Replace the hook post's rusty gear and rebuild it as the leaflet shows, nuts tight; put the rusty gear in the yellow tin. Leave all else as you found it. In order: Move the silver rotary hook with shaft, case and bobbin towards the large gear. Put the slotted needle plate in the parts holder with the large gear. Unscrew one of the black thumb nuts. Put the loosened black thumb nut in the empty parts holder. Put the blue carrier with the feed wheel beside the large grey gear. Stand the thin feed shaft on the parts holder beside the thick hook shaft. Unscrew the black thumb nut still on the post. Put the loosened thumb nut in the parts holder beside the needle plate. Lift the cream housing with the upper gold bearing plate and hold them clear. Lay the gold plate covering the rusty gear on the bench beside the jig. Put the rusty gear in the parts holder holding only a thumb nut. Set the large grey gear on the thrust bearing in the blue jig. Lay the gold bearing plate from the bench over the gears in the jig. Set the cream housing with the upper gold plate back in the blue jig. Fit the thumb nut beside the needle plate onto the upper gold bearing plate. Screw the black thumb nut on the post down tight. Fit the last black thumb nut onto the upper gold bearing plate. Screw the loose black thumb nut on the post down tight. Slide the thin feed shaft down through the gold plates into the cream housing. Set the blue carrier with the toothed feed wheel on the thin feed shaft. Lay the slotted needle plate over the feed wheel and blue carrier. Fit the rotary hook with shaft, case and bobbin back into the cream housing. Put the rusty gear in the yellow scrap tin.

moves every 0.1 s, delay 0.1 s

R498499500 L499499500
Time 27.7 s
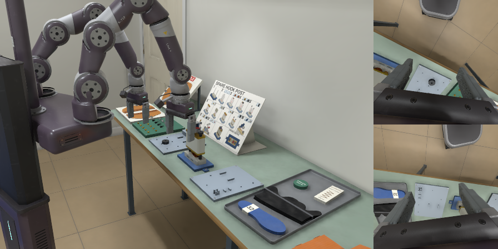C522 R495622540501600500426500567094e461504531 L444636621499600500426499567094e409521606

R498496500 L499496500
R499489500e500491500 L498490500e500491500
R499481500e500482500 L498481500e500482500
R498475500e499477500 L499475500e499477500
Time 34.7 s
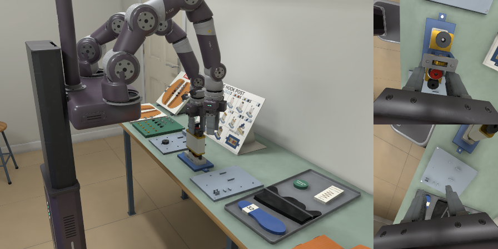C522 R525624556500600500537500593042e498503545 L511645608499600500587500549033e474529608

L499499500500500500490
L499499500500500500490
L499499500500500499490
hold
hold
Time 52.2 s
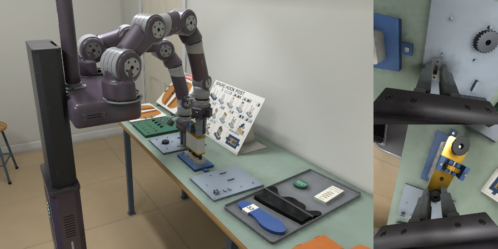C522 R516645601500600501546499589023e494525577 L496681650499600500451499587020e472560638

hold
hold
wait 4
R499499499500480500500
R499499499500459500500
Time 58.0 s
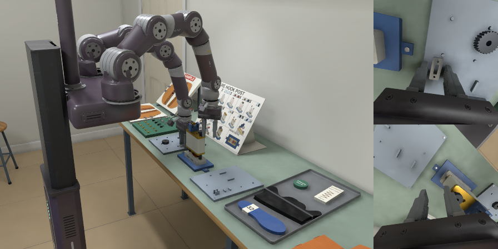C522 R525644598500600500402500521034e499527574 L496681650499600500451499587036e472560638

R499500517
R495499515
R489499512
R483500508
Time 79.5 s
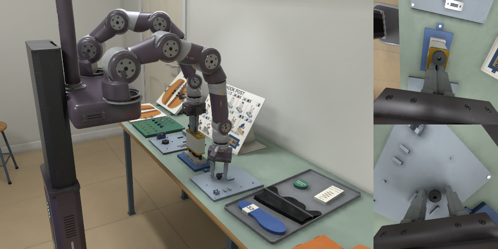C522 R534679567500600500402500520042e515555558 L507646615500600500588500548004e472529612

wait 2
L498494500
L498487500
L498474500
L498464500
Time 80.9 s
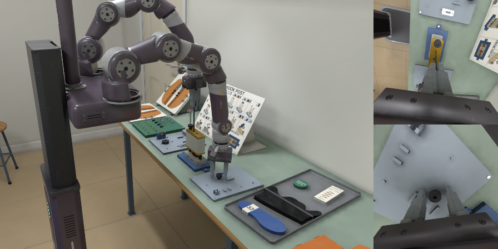C522 R534679567500600500402500520042e515555558 L507613615500600500588500548004e458504611

L502474516
L503486532
L502500545
L499510552500500499500
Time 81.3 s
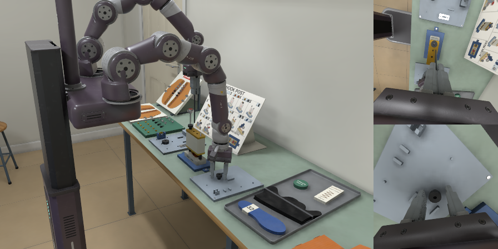C522 R534679567500600501402500519042e515555558 L508604624500600500588501548004e456502617

L491520552
L484525550
L480527548
L481527547
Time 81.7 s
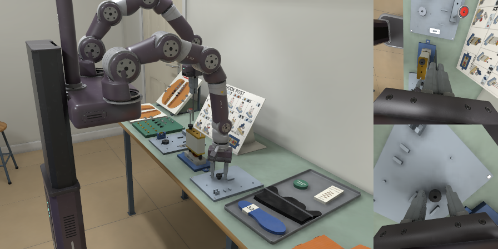C522 R534679568500600500402500520042e515555558 L504612645500600499588501548004e457507629

L480528547
L481528547
L480528547
L483528545
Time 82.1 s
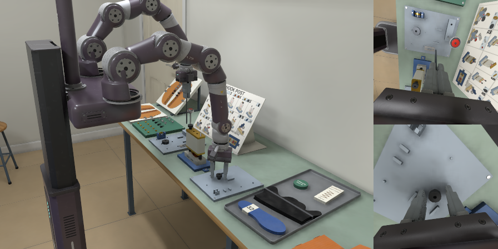C522 R534679568500600500402500520042e515555558 L496624664500600498588501548004e457516642

L493526543
L505523538502500500500
L514516527
L515510515
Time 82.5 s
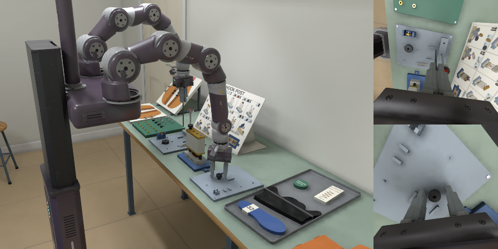C522 R534679568500600500402500520042e515555558 L495634681499600499588501548004e458528652

L510504506
hold
hold
hold
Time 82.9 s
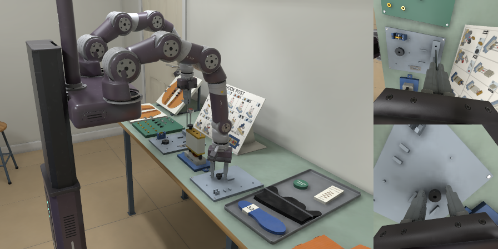C522 R534679568500600500402500520042e515555558 L499636684500600500588500548004e459531653

hold
hold
L500499499
L500499498
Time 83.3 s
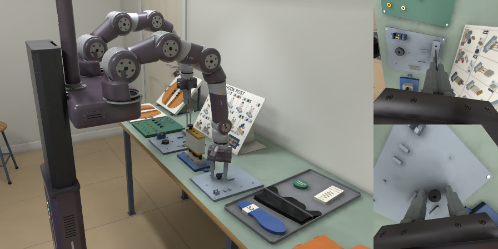C522 R534679568500600500402500520042e515555558 L499636684500600500588500548004e459531653

L500499498
hold
hold
L497504503
L494508506
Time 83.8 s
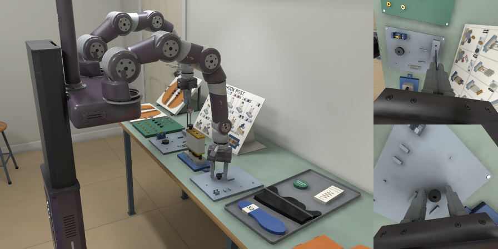C522 R534679568500600500402500520042e515555558 L499636684500600500588500548004e460532653

L494511505
L497510503
L498509501
L498507500
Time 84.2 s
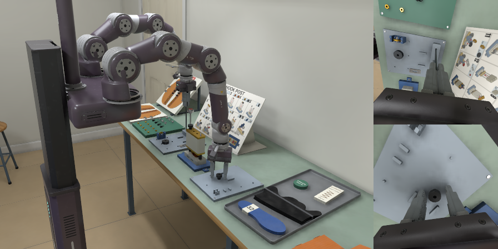C522 R534679568500600500402500520042e515555558 L498641686500600500588500548004e460535655

hold
L499500499
hold
hold
hold
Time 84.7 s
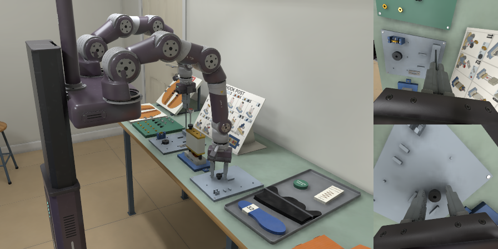C522 R534679568500600500402500520042e515555558 L497642686500600500588500548004e460536655

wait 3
L499503499
L499508499499500501500
L500510500
L500509500
hold
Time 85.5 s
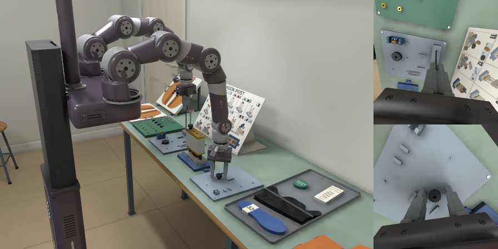C522 R534679568500600500402500520042e515555558 L498646686499600499588502548004e460540655

L499501499500500500526
hold
hold
hold
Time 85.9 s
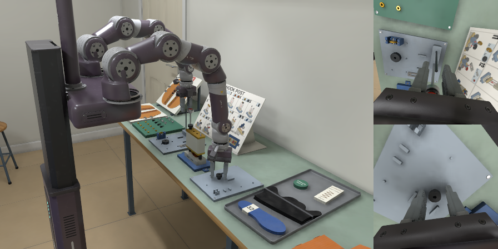C522 R534679568500600500402500520042e515555558 L498647686499600499588502548030e461541655

hold
hold
hold
L499491499
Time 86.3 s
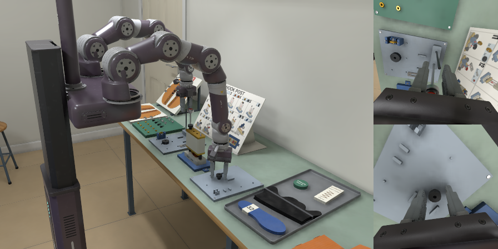C522 R534679568500600500402500520042e515555558 L498647686499600499588502548030e461541655

L499482497
L500476486501501499500
L501476473501502500504
L502483458500502500500
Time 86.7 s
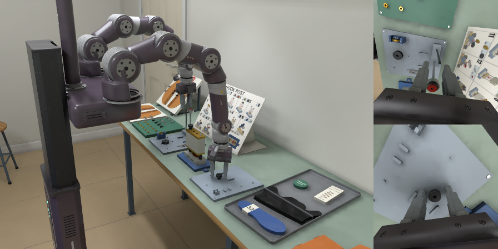C522 R534679568500600500402500520042e515555558 L498640683500600500588501547030e460531651

L504492449499503500506
L504496444499503500500
L503497445500503501500
L503497444500503501500
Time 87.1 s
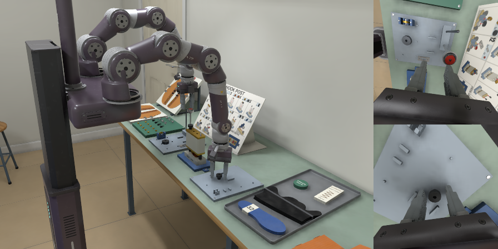C522 R534679568500600500402500520042e515555558 L500637662499600500590501544038e463524639

L503496444499503500504
L502496445499503500500
L503497445499503500500
L503498448499503500500
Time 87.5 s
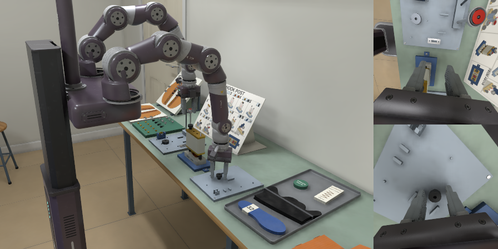C522 R534679567500600500402500520042e515555558 L502635640499600500592501540042e465520626

L503498452499503500500
L501502466
L500507480499501500500
L500506492499501500500
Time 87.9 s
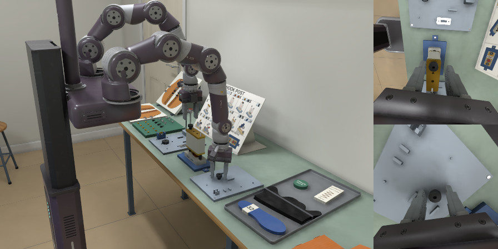C522 R534679567500600500402500519042e515555558 L503636623499600500593501537042e467521617

hold
hold
hold
hold
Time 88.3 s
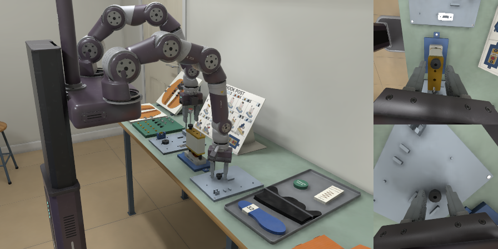C522 R534679567500600500402500519042e515555558 L503637622499600500593501536042e467521616

hold
L498507500
L498515500501500499500
L498519500
L500516500
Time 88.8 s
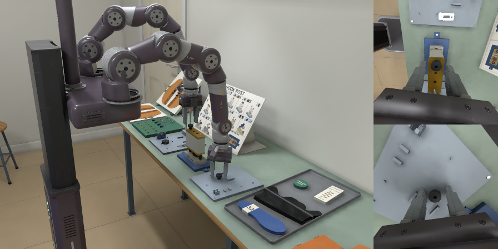C522 R534679567500600500402500520042e515555558 L503641621499600500593500536042e469525616

L499509500
L499503500
hold
hold
